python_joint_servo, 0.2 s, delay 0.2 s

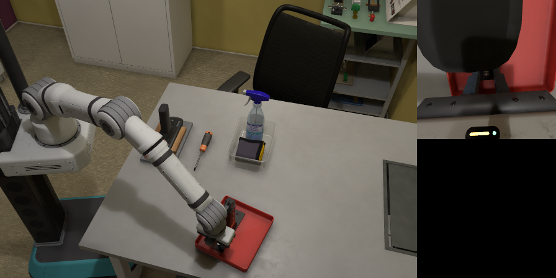R joints 40 68 61 13 53 -105, 614 -419 25, 11 15 -98, 83 -55 0, 25. Torso joints 508. Base. Camera 551 -1079 1199, 4 69 -72, 100 -7 -1
arm.servo_j([0.706, 1.180, 1.063, 0.232, 0.930, -1.834])
arm.gripper.move(0.025)
torso.move(0.508)
base.move(0.000, 0.000, 0.000)

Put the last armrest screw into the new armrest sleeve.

arm.servo_j([0.706, 1.180, 1.062, 0.232, 0.931, -1.834])
arm.gripper.move(0.018)
